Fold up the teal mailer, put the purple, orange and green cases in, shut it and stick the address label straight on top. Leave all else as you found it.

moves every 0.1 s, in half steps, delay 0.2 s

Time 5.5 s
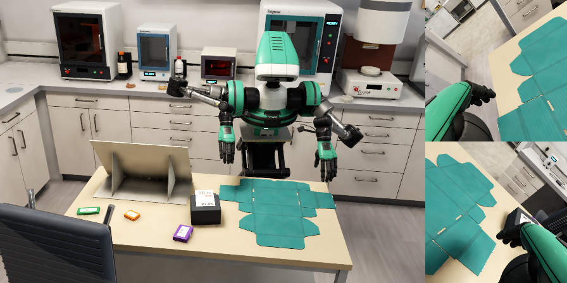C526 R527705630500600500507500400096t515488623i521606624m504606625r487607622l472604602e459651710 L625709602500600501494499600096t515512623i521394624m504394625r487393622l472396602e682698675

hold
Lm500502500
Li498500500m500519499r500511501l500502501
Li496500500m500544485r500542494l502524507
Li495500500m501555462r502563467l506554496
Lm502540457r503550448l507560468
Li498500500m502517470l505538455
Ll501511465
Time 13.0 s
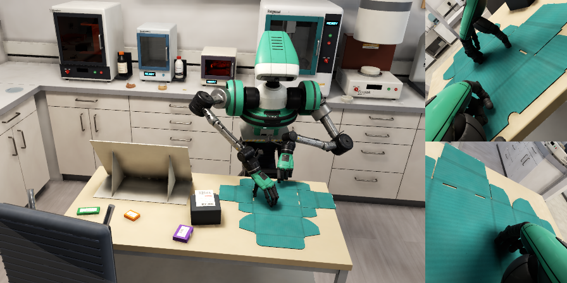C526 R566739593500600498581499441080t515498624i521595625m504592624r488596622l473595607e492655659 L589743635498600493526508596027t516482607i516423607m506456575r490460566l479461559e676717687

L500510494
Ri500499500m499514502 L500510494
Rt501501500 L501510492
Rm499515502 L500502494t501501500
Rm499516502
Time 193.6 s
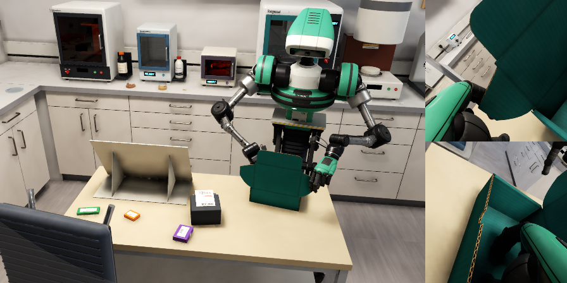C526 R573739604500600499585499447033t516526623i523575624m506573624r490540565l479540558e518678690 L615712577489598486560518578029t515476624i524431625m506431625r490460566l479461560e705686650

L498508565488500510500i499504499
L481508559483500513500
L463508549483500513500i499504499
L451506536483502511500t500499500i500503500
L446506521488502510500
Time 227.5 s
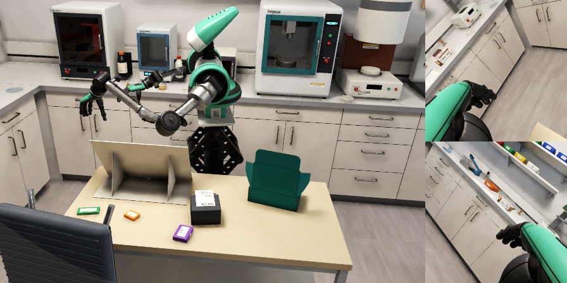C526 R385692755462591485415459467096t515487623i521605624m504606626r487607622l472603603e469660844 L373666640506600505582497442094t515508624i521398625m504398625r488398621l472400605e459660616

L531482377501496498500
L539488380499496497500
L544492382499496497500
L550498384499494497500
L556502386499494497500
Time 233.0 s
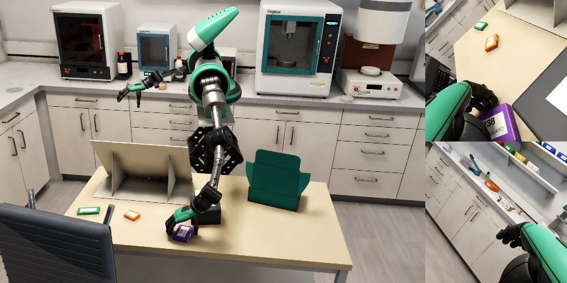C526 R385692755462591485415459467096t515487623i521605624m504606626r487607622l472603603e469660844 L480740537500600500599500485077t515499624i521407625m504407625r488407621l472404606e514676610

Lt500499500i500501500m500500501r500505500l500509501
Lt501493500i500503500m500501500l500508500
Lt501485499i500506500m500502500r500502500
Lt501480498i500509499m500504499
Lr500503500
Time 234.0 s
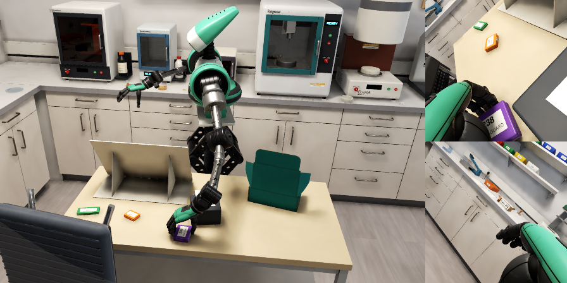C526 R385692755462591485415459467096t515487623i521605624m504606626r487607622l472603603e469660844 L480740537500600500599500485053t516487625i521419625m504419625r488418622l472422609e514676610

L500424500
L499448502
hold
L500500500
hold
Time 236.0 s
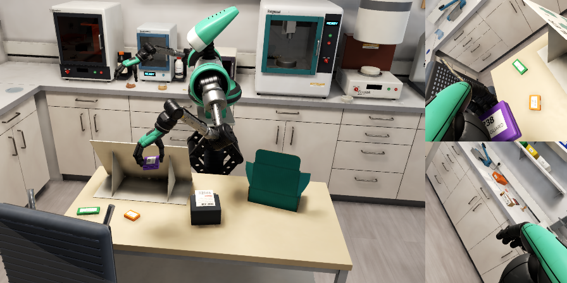C526 R380660775476597497414477455096t515487623i521605624m504606626r487607622l472603603e467645848 L445670560512599491599489509053t516487624i521420625m504419625r487419622l472422609e514669606

L432448588499496502500
L431454590501496503500
L430464594503496503500e481456481
L431472596504496506500e485454482
L433482599506496508500
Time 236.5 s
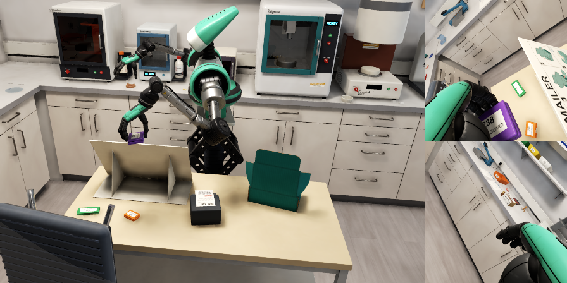C526 R380659776476597498414478454096t515487623i521605624m504606626r487607622l472603603e467644848 L427657583512599491599489513053t516487624i521420625m504419625r487419622l472422609e508660601

L434488600507496511500
L438496595509496512500
L445504589509496512500
L454508575509496512500
L465508557507498511500
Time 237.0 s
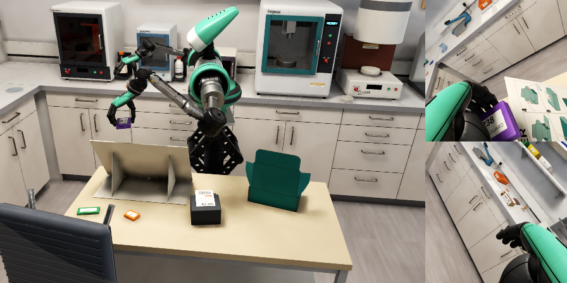C526 R380659776476597498414478454096t515487623i521605624m504606626r487607622l472603603e467645848 L411655608505600497599496517053t516487624i521420625m504419625r487419622l472422609e504648597

L480504531t498479497r501504499
L492500510503500503500
hold
hold
B501499501
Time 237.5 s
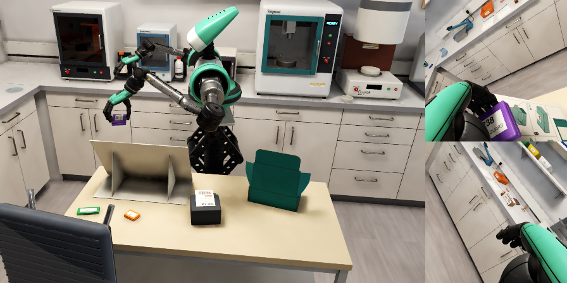C526 R380659776476597498414478454096t515487623i521605624m504606626r487607622l472603603e467644848 L406656616501600500598499518053t515487624i521420625m504419625r488419621l472422609e503644597

R500500500 B504497506
B508492516
L497500501 B514486527
B520481538
B525476547
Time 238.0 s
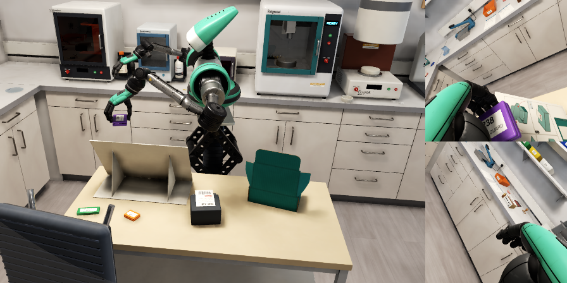C526 R375658773476597497416477451096t515487623i521605624m504606626r487607622l472603603e458645849 L408656614500600500598500522053t515487624i521420625m504419625r488418621l472422609e505644600

B530472556
Lt500479497 B534468564
B538466572
B541463577
B544461581
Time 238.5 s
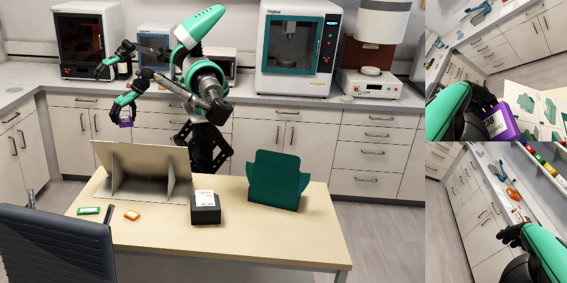C526 R350659759477597492428478435096t515487623i521605624m504606626r487607622l472603603e416645849 L415656610500600500591500541053t515487624i521420625m504419625r488419621l472422609e513644615

B545460583
B546460585
B546459585
B545460583
Lt501479497i499511499l500501500 B544461580
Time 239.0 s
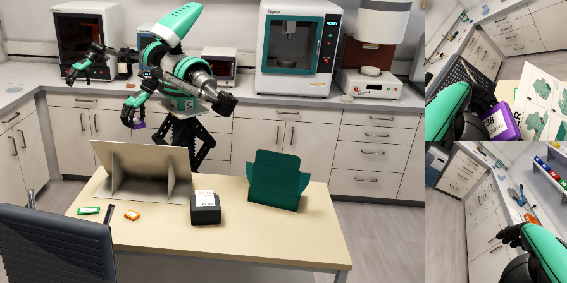C526 R320659729481597486450478416096t515487623i521605624m504606626r487607622l472603603e358645835 L426656606500600500575500566053t515487624i521420625m504419625r488419621l472422609e519644640

B541464576
B537466570
B533469563
B529473555
B524478546
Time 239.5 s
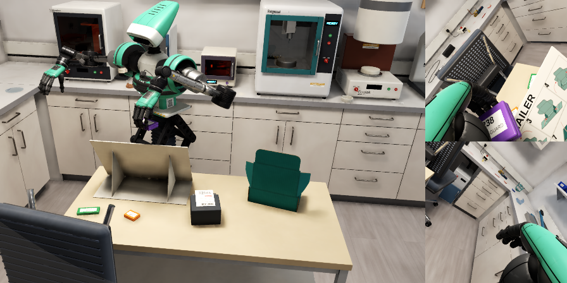C526 R302659696485597481474478406096t515487623i521605624m504606626r487607622l472603603e311645809 L437656605500600500555500583053t515487624i520420626m504419625r488419621l472422609e518644662

B519482535
B513486525
B507492514
B503497507
B500497508
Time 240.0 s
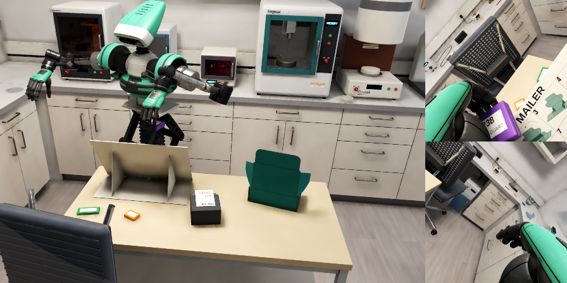C526 R297659680488597480485478404096t515487623i521605624m504606626r487607622l472603603e293645793 L441657605500600500545499589053t515487624i520420626m504419625r488419621l472422609e515644672

B499493515
B499488524
B500483533
B499479543
B499475551
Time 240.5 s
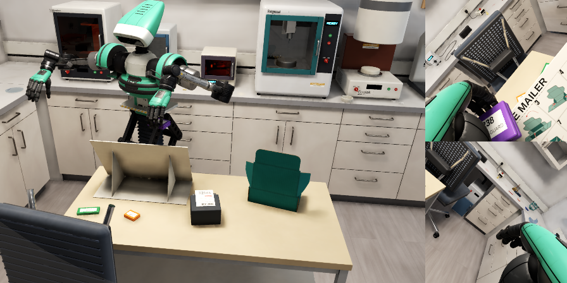C526 R299659675489597479491478403096t515487623i521605624m504606626r487607622l472603603e286645788 L448657610500600500539500592053t515487624i520420626m504419625r488419621l472422609e516644681

B500472558
B500469565
B500466571
B500463576
B500460580
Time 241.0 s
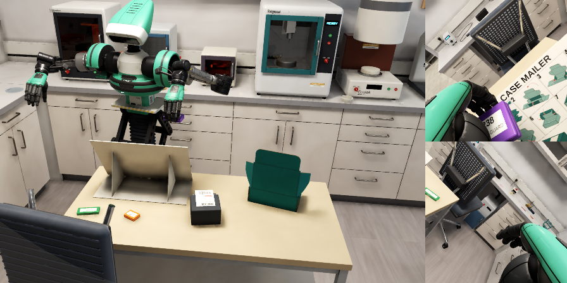C526 R304659660493597477512478403096t515487623i521605624m504606626r487607622l472603603e268645767 L464657628500600500518500598053t515487624i520420626m504419625r488419621l472422609e515644712

B500459583
B501458586
B501458587
B501458587
B500458586
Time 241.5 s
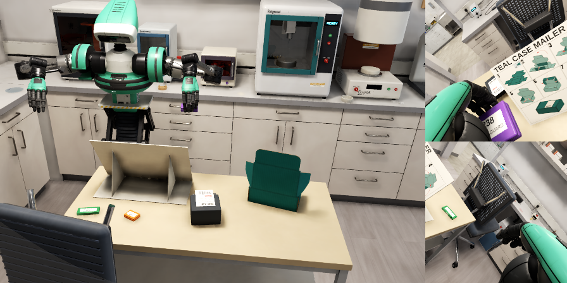C526 R315659642501597476540478411096t515487623i521605624m504606626r487607622l472603603e250645733 L478656658500600500489500599053t515487624i520420626m504419625r488419621l472422609e503644754

B500459584
B500460581
B501462577
B500465573
B500468567
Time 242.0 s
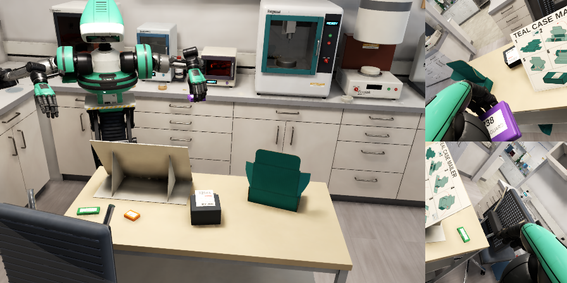C526 R332659628508597477564478427096t515487623i521605624m504606626r487607622l472603603e243645696 L482656691500600500460500592053t515487624i520420626m504419625r488419621l472422609e478644789

B500471560
B500474553
B499478545
B499482537
B499486528
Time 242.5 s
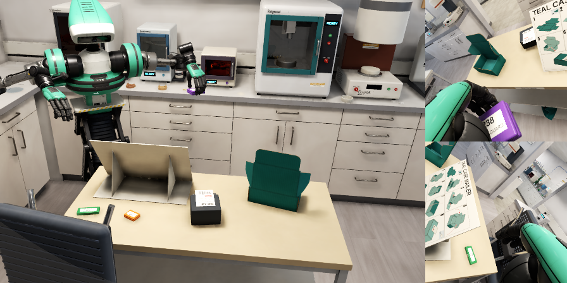C526 R346659621512597479578478442096t515487623i521605624m504606626r487607622l472603603e245645669 L480656713500600500442500582053t515487624i520420626m504419625r488419621l472422609e456644809

B500491519
B500495509
B500497506
B499495511
B498491522
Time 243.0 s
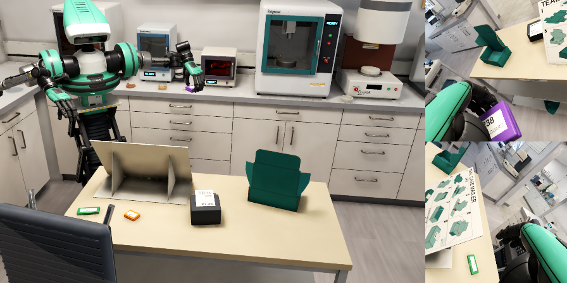C526 R351659619514597480582478447096t515487623i521605624m504606626r487607622l472603603e246645661 L479656720500600500437500578053t515487624i520420626m504419625r488419621l472422609e448644814

B497486533
B497481543
B497476553
B496472562
B496469569
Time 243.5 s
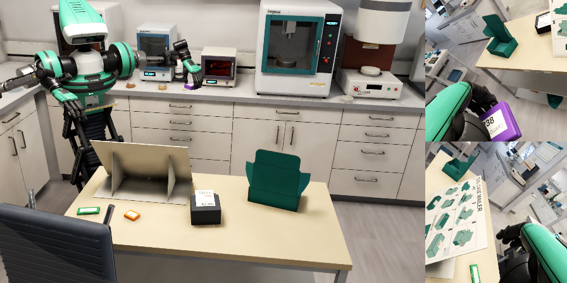C526 R360659619516597482588478457096t515487623i521605624m504606626r487607622l472603603e251645647 L474656735500600500428500569053t515487624i520420626m504419625r488419621l472422609e432644824

B496467575
B496465580
B495463583
B496462584
B496462584
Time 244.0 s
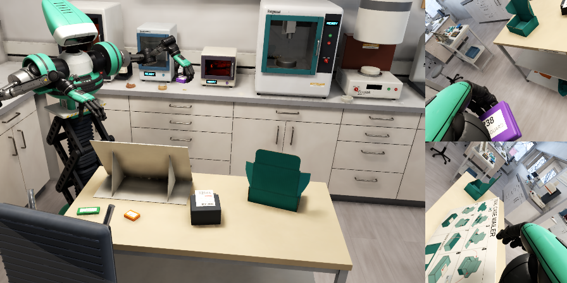C526 R380659621520597487596478482096t515487623i521605624m504606626r487607622l472603603e267645619 L459656764500600500412500547053t515487624i520420626m504419625r488419621l472422609e394644839

B496463583
B495465580
B496467576
B496469570
Lt499479496i501511498m501506499r499503500 B496472563
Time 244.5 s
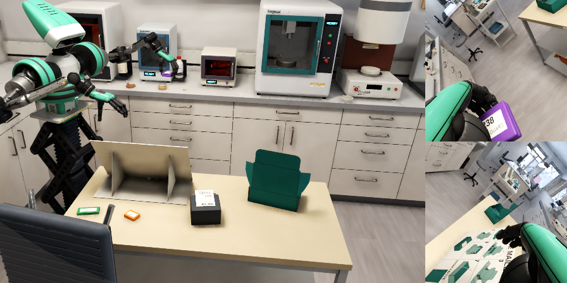C526 R400659629523597493597478511096t515487623i521605624m504606626r487607622l472603603e292645595 L434656788500600500402500520053t515487624i520420626m504419625r488419621l472422609e351644842

B496476554
B497480545
B498484534
B498490524
B499495513
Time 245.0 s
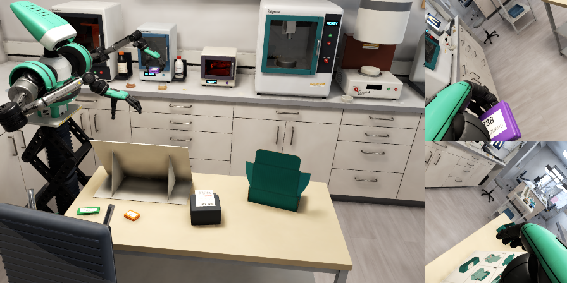C526 R410659637524597498593478528096t515487623i521605624m504606626r487607622l472603603e311645584 L415656800500600500400500502053t515487624i521420625m504419625r487418622l472422609e324645837

hold
hold
hold
hold
R499498491501498503500t500501501i500499501l500499501
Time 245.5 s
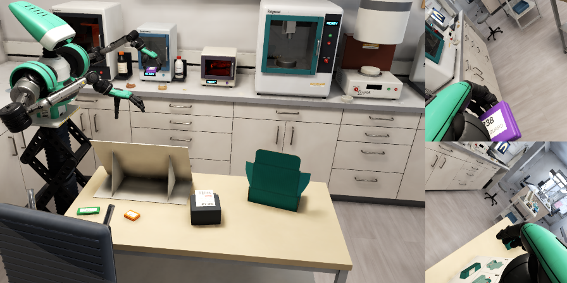C526 R412659639524597498593478530096t515487623i521605624m504606626r487607622l472603603e314645583 L413657802500600500400500499053t515487624i521420625m504419625r487418622l472422609e321644837

R502492458503482510500t500506501i500489501m500494499r500494500l500495503 Lt501479497i499511499
R507484422504466518500t500512501i500484501m500489499r500489500l500491505
R506480394507458522500t500515501i500487500m500488500r500489500l500492504
R501482384508456518500i500496500m500488500r500489500l500496502
R493490378508460513500i500498500m500494500r500496500l500497501
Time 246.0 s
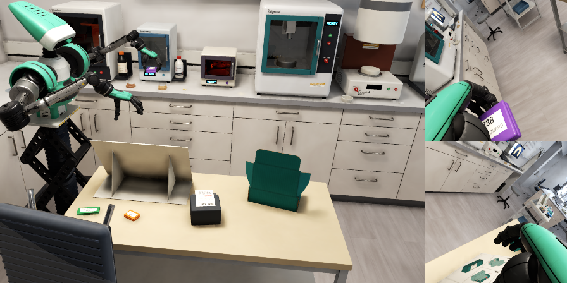C526 R412656625513599504587486547081t515497624i521590625m504596625r487596622l472594607e313643583 L413656802500600500400500499053t515487624i521420625m504419625r487419622l472423609e321644837

R486496380507466511500t500498499m499500500r500495500
R476506383506470508500t500499500i499493500m500498500
R470516387504472506500t500499499i500499500m500498500r500499500
R463530391504476501500i500501500r500499500
R457544395501478498500t500499499
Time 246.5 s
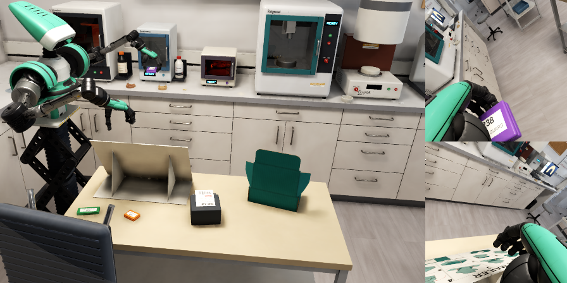C526 R408656595503599513570489570069t515503625i521585625m504589625r487589622l472591608e317645584 L413656802500600500400500499053t515487624i521420625m504419625r487419622l472423609e321644837

R449558405497478497500t500501500i500499500m500499500
R447568417495476496500t500503500i500501500m500500501
R445580434493474495500t500503500
R445590446493472495500i500501500
R445598459491468497500m500500499 Lr501504499
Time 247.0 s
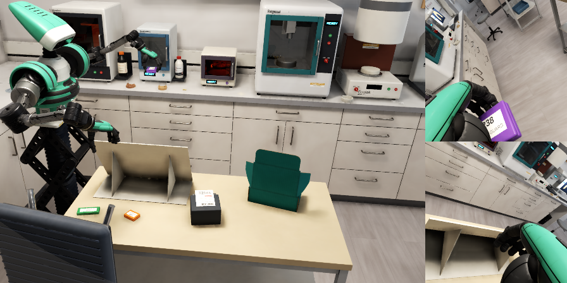C526 R395672573504599513554487583068t515505624i521588625m504588626r487588622l472591608e314646583 L413656801500600500400500499053t515487624i521420625m504419625r487419622l472423609e321644837

R447602470490466499500e486504497
R449606482489462500500
R453606489489460500500
R458606500491460501500
R463598504490462503500
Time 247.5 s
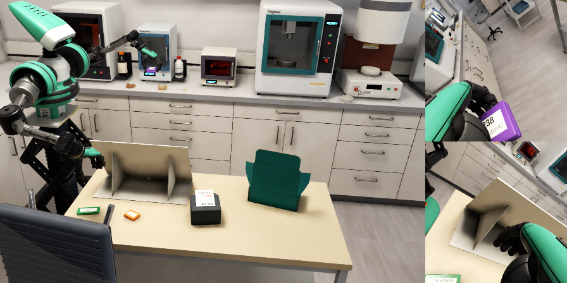C526 R382698565503600506525494597068t515505624i521588625m504588625r487588622l472591608e311648583 L413656801500600500400500499053t515487624i521420625m504419625r488419621l472423609e321644837

R469584508492466504500
R476568508492472504500
R487538506496482501500
R495514502
hold
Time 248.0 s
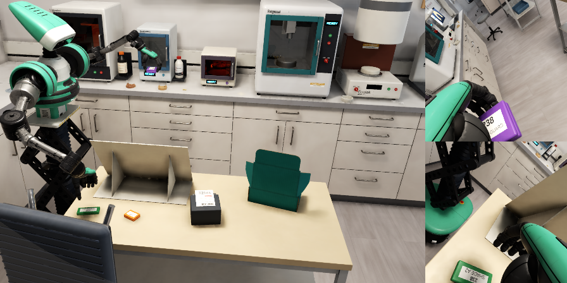C526 R375718566500600500498500600068t515505624i521588625m504588625r487588622l472591608e311654585 L413656801500600500400500499053t515487624i521420625m504419625r488419621l472423609e321644837

hold
hold
hold
R502498501
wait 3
R498530499500494500500t500505500i500495500m500495500r500495500l500493501
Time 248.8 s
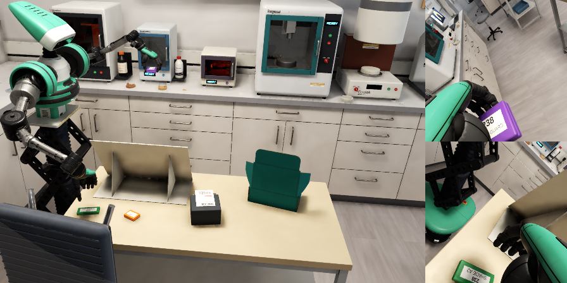C526 R375718566500600500498500600068t515505624i521588625m504588625r487588622l472591608e312654585 L413656801500600500400500499053t515487624i521420625m504419625r488419621l472423609e321644837

R497560497500488500500
R498578499500484500500t500505500i500495500m500495500r500495500
R499572497500484500500t500504500m500499500
R498556499t500513499i500493500m500497500
R500536500t500502500i500498500m500499500
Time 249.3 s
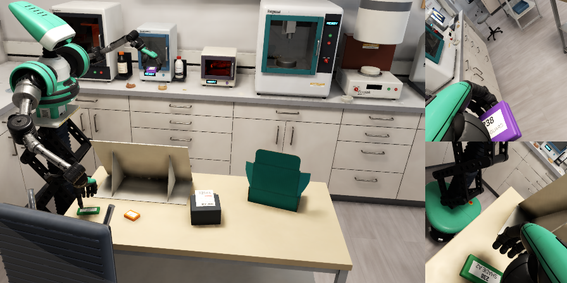C526 R374732566500600500488500599057t515511624i521583625m504583625r487583622l472584609e318661589 L413656801500600500400500499053t515487624i521420625m504419625r488419621l472423609e321644837

R500526500t500498500i500501500
R498522499
R500514500t500497500
R500506500
hold
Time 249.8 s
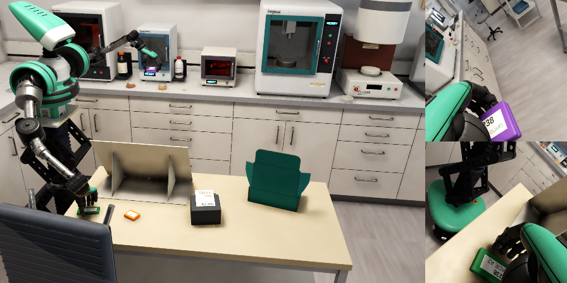C526 R374739566500600500487500599054t515513624i521582625m504582625r487582622l472584609e322664591 L413656802500600500400500499053t515487624i521420625m504419625r488419621l472423609e321644837

hold
Rt500503500i500497500m500498500r500497500l500498500
Rt500509500i500492500m500492500r500491500l500493500
Rt500512500i500488500m500488500r500488500l500489500
Rt500511500i500488500m500489500r500488500l500489500
Rt500501500i500499500m500501500r500496500l500495500
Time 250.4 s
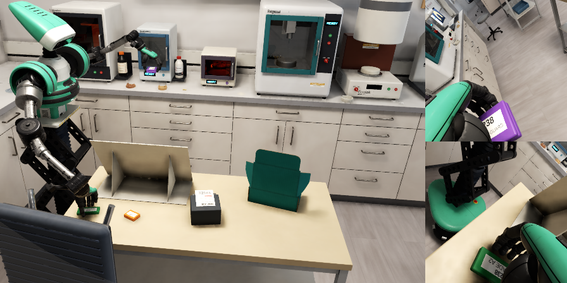C526 R374739566500600500487500599044t515518624i521576625m504577625r487577622l472579610e322664591 L413656802500600500400500499053t515487624i521420625m504419625r488419621l472423609e321644837

Rt501508498i500498499m500502499r500498499
Rt501517496i500495498m500500499r500500499
Rt501519495i499491498m500496499r501497499
R500498500r501497499
R500488500t500518496i500487498m500494499l500498500
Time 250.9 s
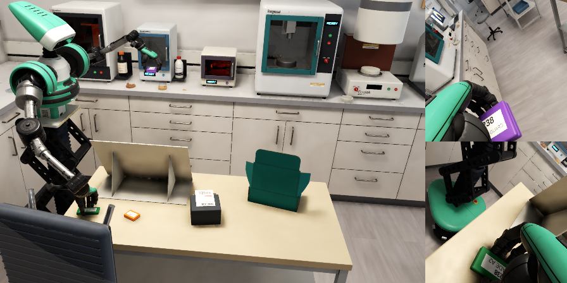C526 R374739566500600500487500599036t516523624i521573625m504574625r487572622l472572610e322664591 L413656801500600500400500499053t515487624i521420625m504419625r488419621l472423609e321644837

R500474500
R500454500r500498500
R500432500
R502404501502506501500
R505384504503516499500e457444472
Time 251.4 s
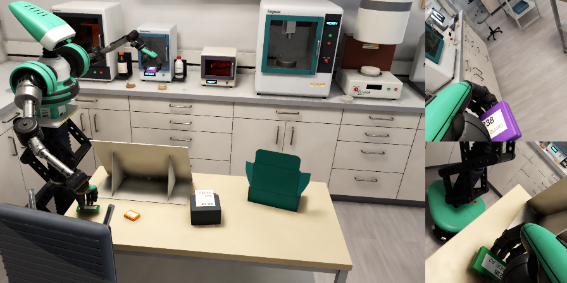C526 R375732566500600500487500599035t515523624i522573626m504573625r488570621l472570610e318661588 L413656801500600500400500499053t515487624i521420625m504419625r488419621l472423609e321644837

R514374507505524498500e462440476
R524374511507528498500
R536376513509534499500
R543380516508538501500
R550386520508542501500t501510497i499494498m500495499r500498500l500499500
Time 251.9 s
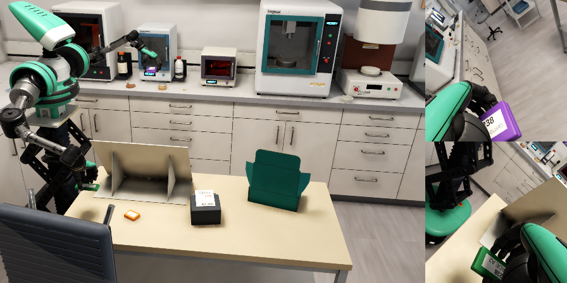C526 R378702568502600503504497600028t515528623i521569625m504571625r488569621l472570610e310648583 L413656802500600500400500499053t515487624i521420625m504419625r488419621l472423609e321644837

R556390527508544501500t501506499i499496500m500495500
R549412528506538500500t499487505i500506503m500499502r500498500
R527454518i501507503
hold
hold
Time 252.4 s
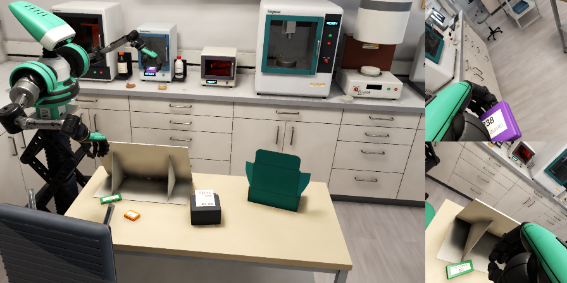C526 R391676574503600508537491592012t516536623i521563625m504565625r488567621l472569610e312645583 L413656802500600500400500499053t515487624i521420625m504419625r488419621l472423609e321644837

R504524495501508503500t500499500i500499500m500499500r500499500l501499500
R509548493502514505500t500494500i500505500m500505500r500504500l501504500
R510562491502518507500t500489500i500511500m500510500r500510500l500510500
R512560491502518507500t500484500i500516500m500515500r500512501l500515500
R513560498502522507500t500483500i500517500m500516500r500514501l500517499
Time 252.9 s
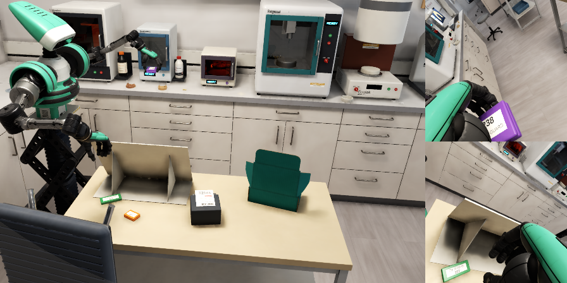C526 R392682573501600509544491589027t515526625i521568626m504568626r488569621l473571610e312647583 L413656801500600500400500499053t515487624i521420625m504419625r488419621l472423609e321644837

R514560509502528507500t500482500i500517500m500517500r500516500l501512499
R514558514499530508500t500482500i500517500m500518500r500517500l501511497
R514558514499530508500t500482499i500517499m500518500r500517499l500512495
R515558516501532509500t500487498i500512498m500514499r500515499l499512494
R515558518502532507500i500507498r500511499l499508496
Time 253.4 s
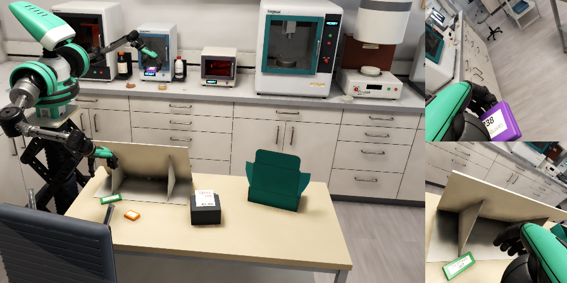C526 R395697574496599511563494577083t515498625i521596626m504596626r488594622l473594608e310650584 L413656801500600500400500499053t515487624i521420625m504419625r488419621l472423609e321644837

R515558518500532506500l499505497
R514558515500532506500m500501500r500502500
R514558514501530504500l500502499
R513560511501528504500 Lt500479497i501511499m499506499
R512560508501526503500
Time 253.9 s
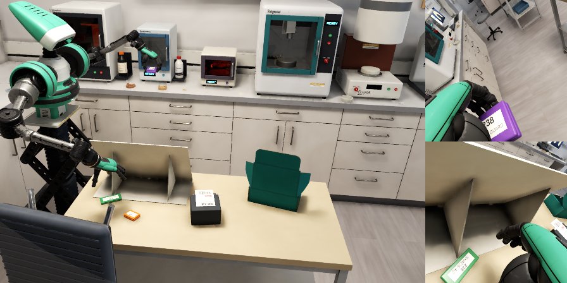C526 R399713578492599514583499556096t515488623i521606624m504606625r488607621l472602603e307652584 L413656801500600500400500499053t515487624i521420625m504419625r488419621l472423609e321644837

R509558505501524503500e501510503
R504536501500514500500e502506501
R502512501e500500500
hold
hold
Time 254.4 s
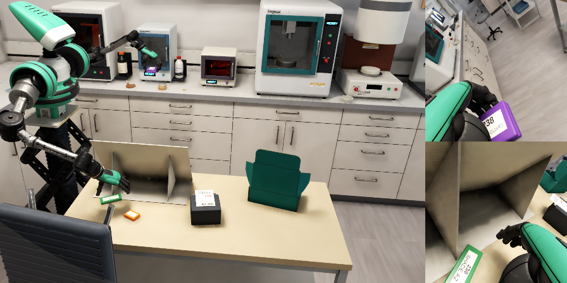C526 R401725580493598516592500540096t515488623i521606624m504606625r488607621l472604602e308655585 L413656801500600500400500499053t515487624i522420625m503419625r488419621l472423609e321644837

R491510514499500497500
R482522526499502496500
R476530532499502496500
R478530531499500496500
R484534526498500495500
